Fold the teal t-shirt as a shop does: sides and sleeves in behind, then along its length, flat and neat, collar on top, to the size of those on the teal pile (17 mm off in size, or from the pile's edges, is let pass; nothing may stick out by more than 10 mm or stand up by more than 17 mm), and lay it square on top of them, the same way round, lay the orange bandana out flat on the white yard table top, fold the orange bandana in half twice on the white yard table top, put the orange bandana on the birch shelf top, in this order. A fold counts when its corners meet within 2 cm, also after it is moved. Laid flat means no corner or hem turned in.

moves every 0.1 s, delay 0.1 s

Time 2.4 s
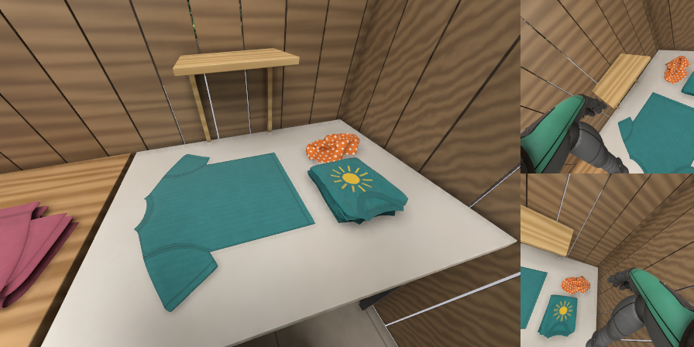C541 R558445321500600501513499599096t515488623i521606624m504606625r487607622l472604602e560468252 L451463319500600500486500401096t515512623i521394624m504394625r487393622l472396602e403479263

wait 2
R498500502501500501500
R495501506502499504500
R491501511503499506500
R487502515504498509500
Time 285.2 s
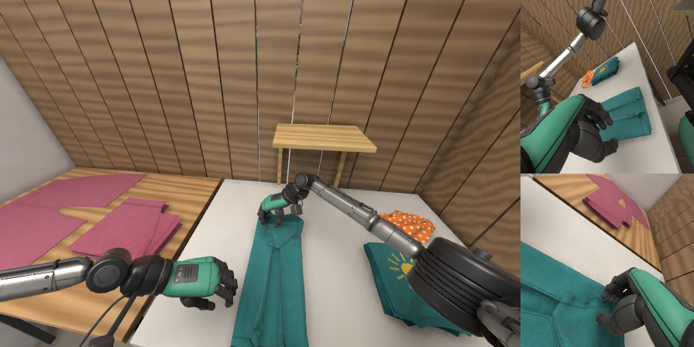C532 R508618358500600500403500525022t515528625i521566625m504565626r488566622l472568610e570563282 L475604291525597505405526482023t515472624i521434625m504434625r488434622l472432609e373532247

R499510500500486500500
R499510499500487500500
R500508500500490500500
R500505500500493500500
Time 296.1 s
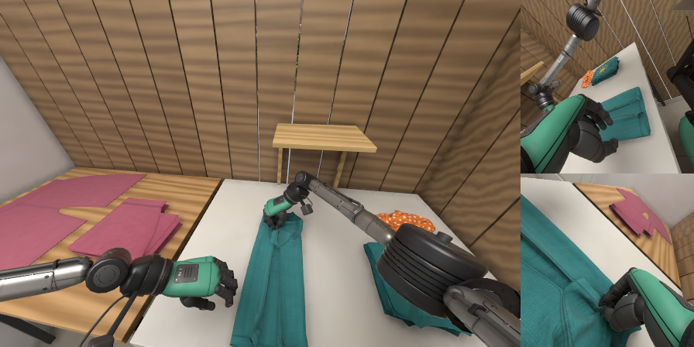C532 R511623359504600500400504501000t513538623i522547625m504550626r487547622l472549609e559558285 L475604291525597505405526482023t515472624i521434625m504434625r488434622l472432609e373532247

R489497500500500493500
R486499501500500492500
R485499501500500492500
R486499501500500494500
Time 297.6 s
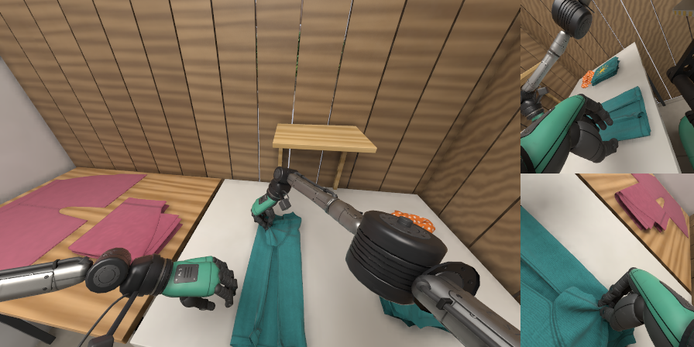C532 R503621360520598500402520501000t513538623i522547625m504550626r487547622l472549609e545553287 L475604291525597505405526482023t515472624i521434625m504434625r488434622l472432609e373532247

R508501499500501506500
R509502499500501506500
R509501499500500506500
R507501499500500505500
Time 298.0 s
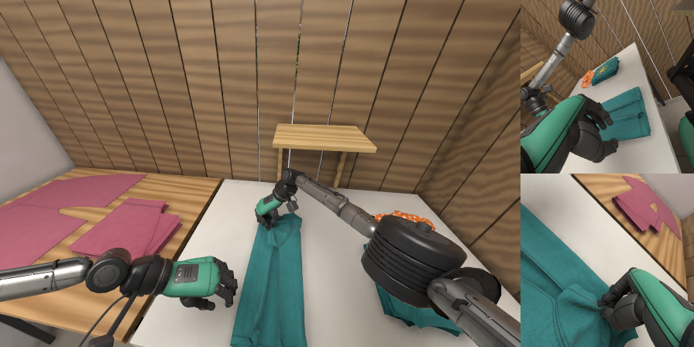C532 R506622359513599500401513502000t513538623i522547625m504550626r487547622l472549609e553555287 L475604291526597505405526482023t515472624i521434625m504434625r488434622l472432609e373532247

R506501499500500504500
R503501499500500503500
hold
hold
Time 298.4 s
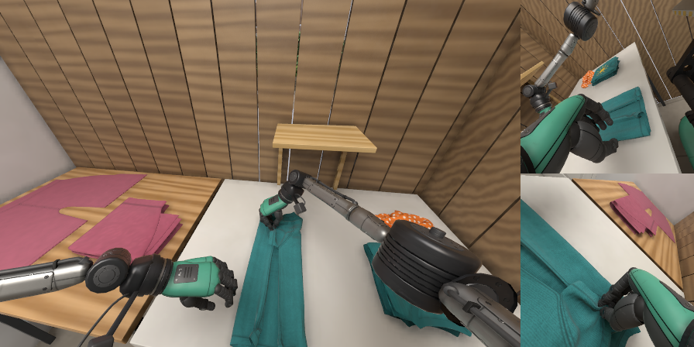C532 R508622359507600500400507502000t513538623i522547625m504550626r487547622l472549609e557557286 L475604291525597505405526482023t515472624i521434625m504434625r488434622l472432609e373532247

hold
R500499500500501501500t507535482i496480490m501488494e505498500 L501500504t500496500i500503500m500504500r500505500l500504500
R501499500500502502500t505523490i498491495m500496497r500506501l499506501e509500499 L502500508500501500500t500495500i500504500m500505500l500505500
R502499500500503503500t503502498i499508500m500509499r500513500l499512501e512502497 L503501514500502501500i500504500
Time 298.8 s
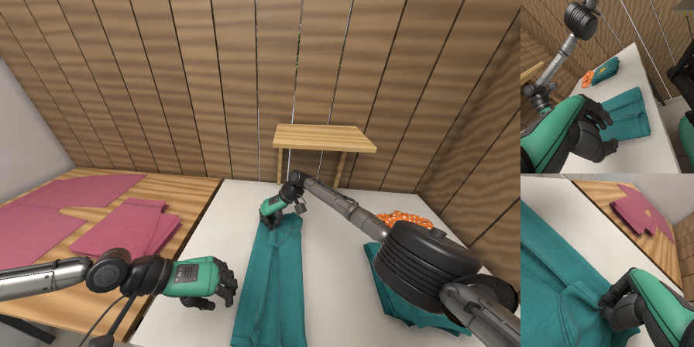C532 R508622359506600500400506502000t513538623i522547625m504550626r487547622l472549609e557557286 L475604292525597505405526482021t515471624i521435625m504435625r488435622l472433609e373533247

R501499499500504504500t503490501i500517502m500511499r500516501l500517501 L503501518500502501500t500497499i500501500m500501500
R501499500501504504500t503486502i499518501m501514500r501510499l501512500 L505502523500503501500t501490497i500505499m500502499
R501499500501503504500i499514500m500511501r500508499l500508499 L506502527500504501500t500499500i500501500m500501500
R501497499500503504500t500495500i500505499m500506500r500505499l501504499 L507503530500504502500t500494498i500503499m500502499
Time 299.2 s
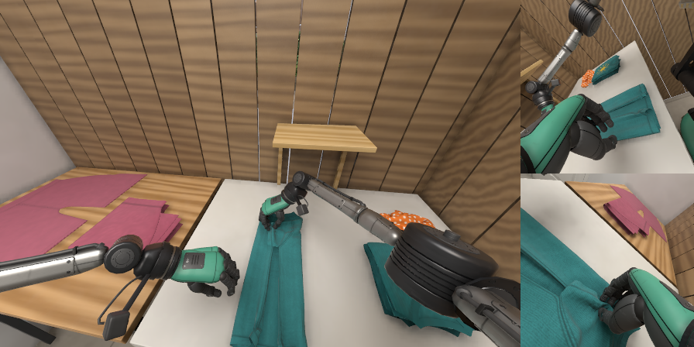C532 R508622359502600500400502507015t515532624i521562626m504561625r487562622l472565610e562558285 L477604298525597504404525485011t515465623i521439625m504439625r488439622l472437609e374540251

R501494499500503504500i500500499m500501500 L507503531500504502500t501491497i500505498m500503499
R502490499500503503500 L508503531500504501500t500504501i500499500m500500501e515524522
R503487498501503503500i500499500 L508503530500504501500i500497501
R503487497501504503500 L508504530501504502500t499509503m500498501
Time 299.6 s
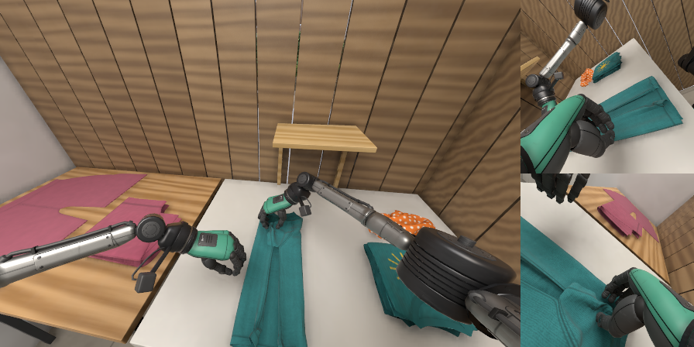C532 R509620359497600501401497511025t515527624i521567625m504566625r487567621l473569609e567559284 L479606311523597502403523490000t516458621i521443624m504442624r488439622l472437609e379552260

R505490496500504504500 L508504530501504502500i500499501
R507491493500503504500 L509504530501504501500
R510492490500503504500 L509504530500504501500
R513493486500503504500 L510505530500504502500
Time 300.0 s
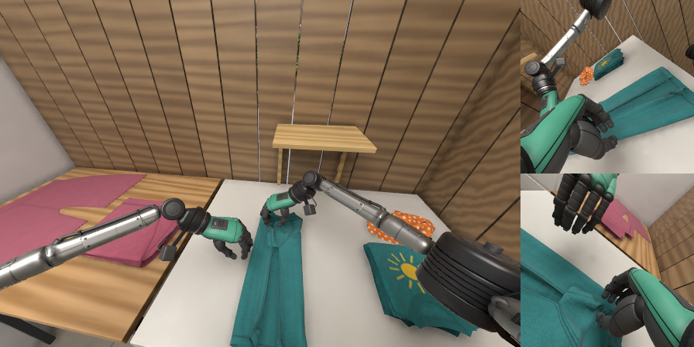C532 R511615357492600502402492516024t515527624i521566625m504566625r487567621l473569609e575560282 L483607323521598501402521496012t515467624i521440625m504440625r488439622l472437609e387560269

R516493484500503504500 L511504530500504502500
R519494481501503503500e533502483 L512505528501504501500
R519496480500503503500e533501481 L512505526501504501500
R518497481500503503500e528501482 L511505522501503501500
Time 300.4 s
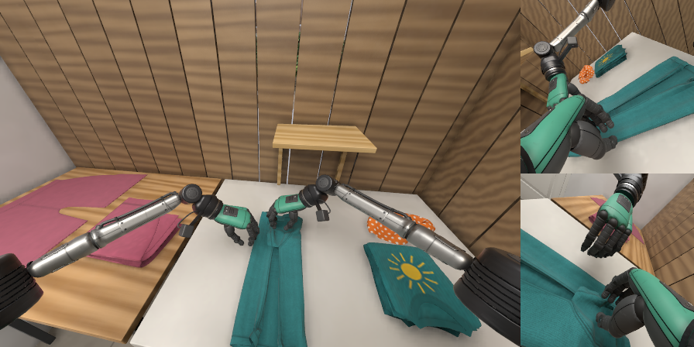C532 R516612351487599503403487520024t515527624i521566625m504566625r487567621l473569609e587562276 L487609335519598499402519502012t515467624i521440625m504440625r488439622l472437609e397566278

R516498483500502503500 L510503519500503501500
R513498487 L507502514500502501500
R509500490499501501500 L505502510
R505500495
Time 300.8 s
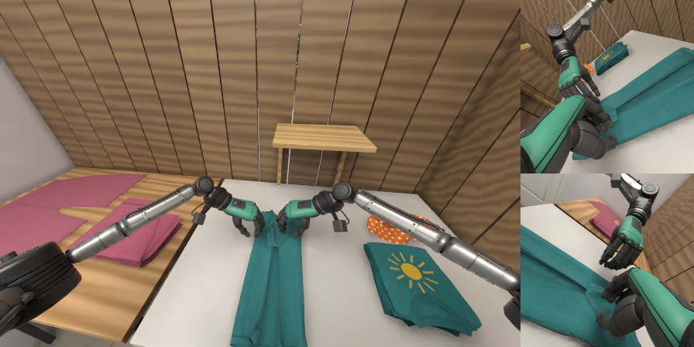C532 R523611344484599505404483523024t515527624i521566625m504566625r487567621l473569609e597562269 L491611343518598498402518507012t515467624i521440625m504440625r488439622l472437609e406567284

L501500502
R500499500
hold
hold
hold
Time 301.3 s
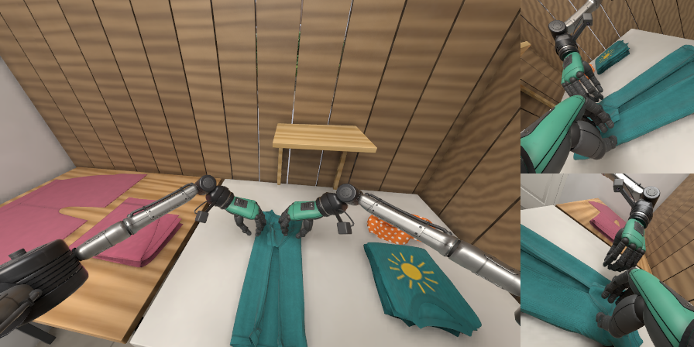C532 R524611343484599504404483524024t515527624i521566625m504566625r487567621l473569609e598562267 L491611344518598499402518506012t515467624i521440625m504440625r488439622l472437609e407567285

hold
L499500500
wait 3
R501500496t500494500i500507500m500507500r500507500l500507500 L500500498500501501500t500505500i500495500m500495500r500494500l500495500
R503501492500499499500t500492500i500508500m500508500r500508500l500508500 L500502495t500511500i500489500m500489500r500491500l500490500
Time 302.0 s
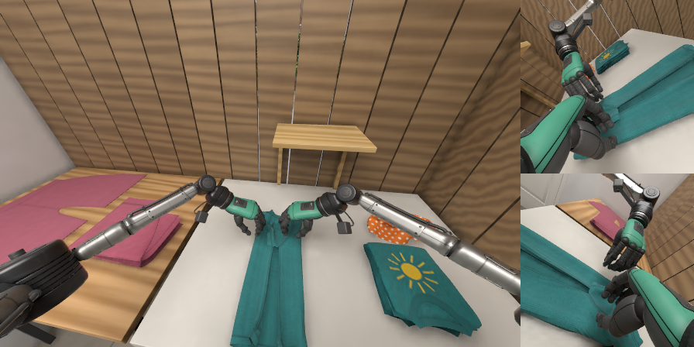C532 R524611343484599504404483524025t515527624i521567625m504566625r487567621l473569609e598562267 L491611344518598499402518506012t515467624i521440625m504440625r488439622l472437609e407567285

R505503488500498498500 L500504492501502502500t500513500i500487500m500487500r500491500l500489500
R506504485500498497500 L500507489501502503500r500491500l501491500
R506506484499498497500 L500509489500502504500
R505508484499498497500 L501510490500502503500
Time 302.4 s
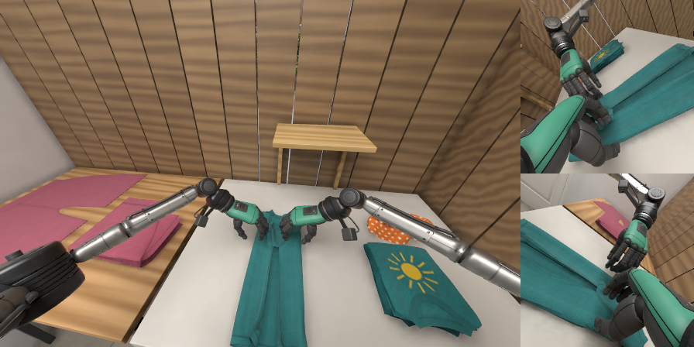C532 R526613338486599504403486522040t515519624i521574625m504574625r487575621l473577609e601562265 L491614341514599499401514509038t515480624i521427625m504426625r488428622l472425609e406568284

R504510487499498497500 L501510493500502503500l500499500
R503511490499498496500 L501511495500502504500
R502512494499497496500 L500512497500502504500
R500512496499497496500 L500512498501503504500
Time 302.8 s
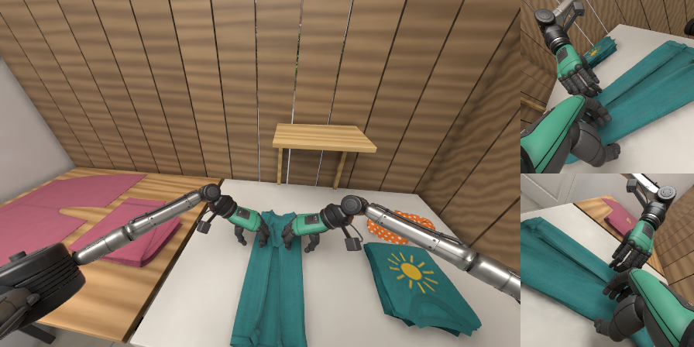C532 R528617333491600502402491519040t515519624i521574625m504574625r487575621l473577609e603562263 L491618338509600498401509512040t515481624i521426625m504426625r488425622l473423609e406568284

R499514498499498497500 L500512499501503503500e503499503
R499514499500498497500 L500512500501502503500
R499513499 L500510500500501502500
R500508500500499498500 L501507499500501502500
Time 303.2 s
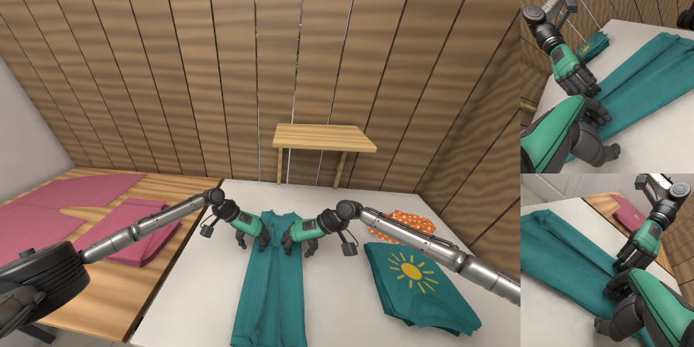C532 R528623332496600501401496516040t515519624i521574625m504574625r487575621l473577609e601563264 L491623338504600499401505515040t515481624i521426625m504426625r488425622l473423609e408568285

R500504500
R500501500 L500501500
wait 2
R501500500 Li501499500m500499500
R503500499 L499501500
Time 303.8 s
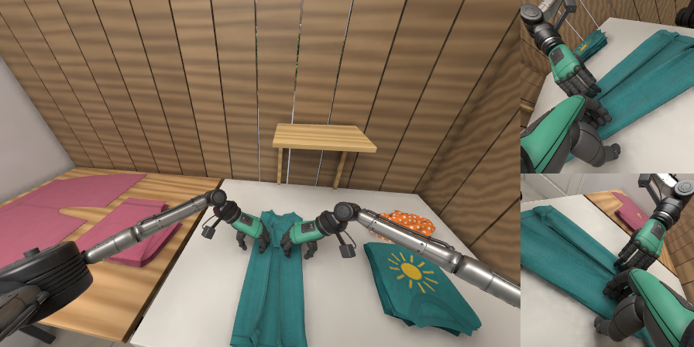C532 R528624333497600501401497516040t515519624i521575625m504574625r487575621l473577609e600564264 L491624338503600499401503516040t515481624i521426625m504426625r488425622l473423609e409569286

R505500499 L498501500
R506500499m499500500 L497500500m500499501
R506500499e504496499 L497500500
R507500499 L497501500
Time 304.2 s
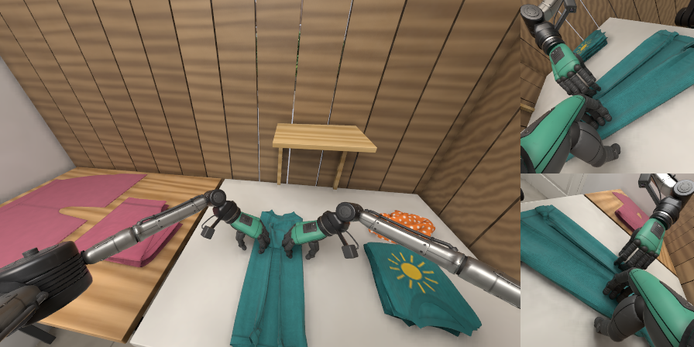C532 R529624332497600501401497516040t515519624i521575625m504574625r487575621l473577609e601564263 L491624338503600499401504516041t515481624i521425625m504425625r488425622l473423609e409569285

R507500499i500499500
R506500499 L497501500i499500500
R505500499 Lm500501500
R504500500m501500500 L498501501i499501500
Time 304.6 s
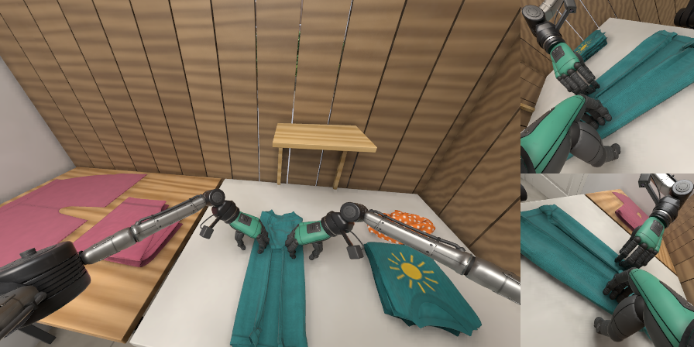C532 R532624332497600501401497516040t515519624i521574625m503575625r487575621l473577609e603563263 L490624338504600499401504516041t515481624i521425625m504424626r488425622l473423609e408569285

Rm501500501 Lm500502499
hold
L499501500m500502500
Rm500499500 Li501501500m500502500
hold
R500499500 L499499500i501502500
